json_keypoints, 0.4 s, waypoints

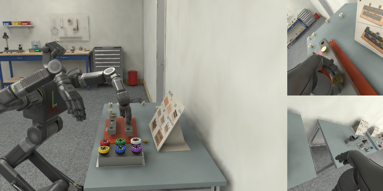R 474 -431 321, 0 0 -100, 88 -47 0, 96, tips 15 -12 123, 21 106 124, 4 106 125, -13 107 122, -28 104 102. L 526 107 94, 1 0 -100, 26 -97 0, 24, tips 14 -27 125, 25 -65 126, 7 -66 126, -10 -40 66, -22 -39 59. Base. Camera 1073 -1407 706, -27 93 -26, 96 28 -1
{"right": {"points": [474.7, -431.9, 441.3, 423.2, -404.1, 321.5, 525.6, -458.7, 321.0], "thumb": [15.0, -12.0, 123.1], "index": [21.1, 105.6, 124.2], "middle": [4.0, 106.3, 125.3], "ring": [-12.5, 106.7, 121.6], "little": [-28.1, 104.4, 102.2]}, "left": {"points": [525.3, 106.3, 213.5, 531.7, 85.6, 93.5, 520.4, 127.7, 93.6], "thumb": [14.3, -27.2, 125.1], "index": [24.8, -65.3, 126.2], "middle": [7.0, -66.2, 126.3], "ring": [-9.8, -40.1, 65.8], "little": [-21.6, -39.5, 59.1]}, "base": [0.0, 0.0, 0.000]}

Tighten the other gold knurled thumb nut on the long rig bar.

{"right": {"points": [474.2, -431.4, 440.8, 422.9, -403.6, 321.0, 525.2, -458.3, 320.7]}, "left": {"points": [524.6, 106.2, 213.1, 528.6, 93.8, 93.1, 521.6, 118.9, 93.1], "thumb": [18.4, -58.9, 112.2], "index": [21.9, -49.6, 119.9], "middle": [5.1, -52.0, 119.3], "ring": [-9.8, -40.1, 62.8], "little": [-20.6, -39.5, 56.1]}, "base": [0.3, 0.1, 0.000]}
